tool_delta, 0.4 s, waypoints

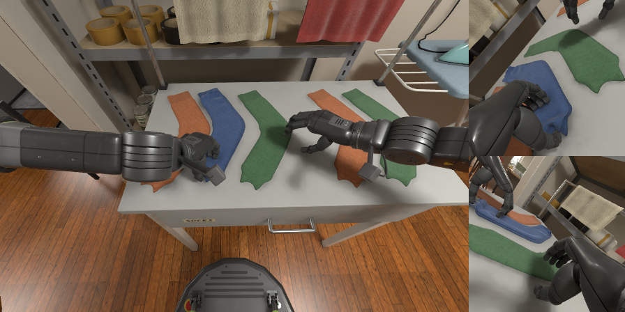R 171 389 321, -35 89 29, -68 -45 58, 47, tips 15 16 125, 21 78 125, 4 78 125, -12 78 122, -28 80 110. L -72 416 259, 2 100 5, -38 5 -92, 58, tips 15 -9 124, 21 -83 125, 4 -83 125, -12 -83 122, -28 -85 109. Base. Head 0 46. Camera 1252, 0 82 57, 100 0 0

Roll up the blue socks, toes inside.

R500500500t500500500i500501500m500500500r500499500l500500500 L500494501500500500486t500494500i500508500m500508500r500508500l500508500 B500500500
